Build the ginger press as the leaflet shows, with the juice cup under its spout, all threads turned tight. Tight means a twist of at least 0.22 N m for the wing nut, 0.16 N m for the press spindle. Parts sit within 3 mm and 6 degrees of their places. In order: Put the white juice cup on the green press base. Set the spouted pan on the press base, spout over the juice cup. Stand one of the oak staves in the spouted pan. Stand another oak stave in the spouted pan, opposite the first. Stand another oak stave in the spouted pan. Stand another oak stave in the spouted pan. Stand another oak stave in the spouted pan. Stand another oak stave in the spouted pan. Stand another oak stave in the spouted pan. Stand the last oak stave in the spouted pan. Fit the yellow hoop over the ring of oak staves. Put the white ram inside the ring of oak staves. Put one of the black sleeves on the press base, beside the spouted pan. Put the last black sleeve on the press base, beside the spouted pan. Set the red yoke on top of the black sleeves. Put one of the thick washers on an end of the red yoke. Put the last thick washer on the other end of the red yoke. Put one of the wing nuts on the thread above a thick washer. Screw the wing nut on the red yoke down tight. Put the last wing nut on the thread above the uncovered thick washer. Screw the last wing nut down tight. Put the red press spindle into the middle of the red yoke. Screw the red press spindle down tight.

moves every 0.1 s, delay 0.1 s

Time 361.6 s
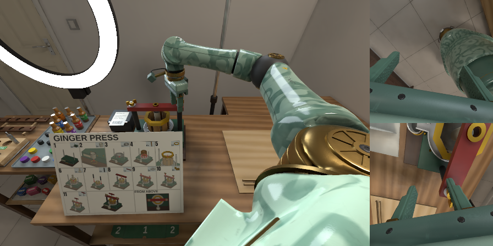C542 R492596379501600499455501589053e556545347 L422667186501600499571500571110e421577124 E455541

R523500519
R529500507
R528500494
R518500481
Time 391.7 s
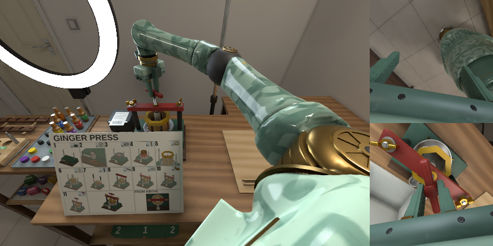C542 R468587388500600500569500572022e527541347 L422667186501600499571500571110e421577123 E455541

R500500501500549501500
R500500501500549501500
R500500500500549501500
R501500500500549501500
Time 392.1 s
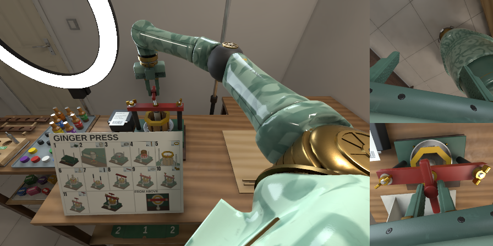C542 R468587388500600500600500506022e527539347 L422667186501600499571500571110e421577123 E455541

R501500500500548501500
R501500500500548500500
R501500500500549500500
R501500500501539500500
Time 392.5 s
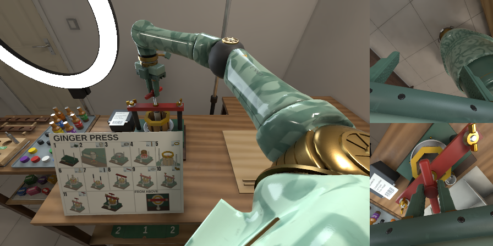C542 R468587388500600500578500438022e527536346 L422667186501600499571500571110e421577123 E455541

R501500500501519500500
hold
hold
R500500500500502500519
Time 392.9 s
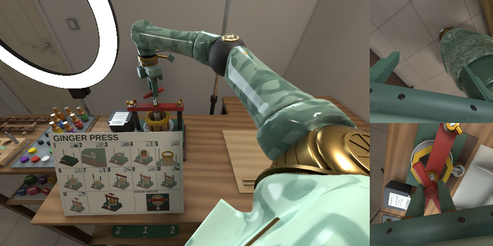C542 R468587388500600500553500415022e527535346 L422667186501600499571500571110e421577123 E455541

hold
hold
hold
R501498500
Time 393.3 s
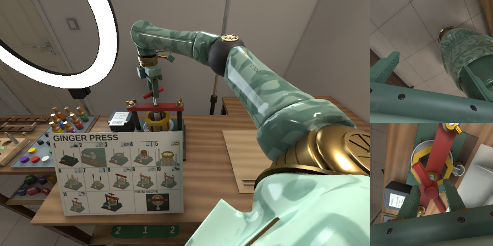C542 R468588388500600500551500414041e527535346 L422667186501600499571500571110e421577123 E455541

R501493500
R500486499
R499476498
R497469496
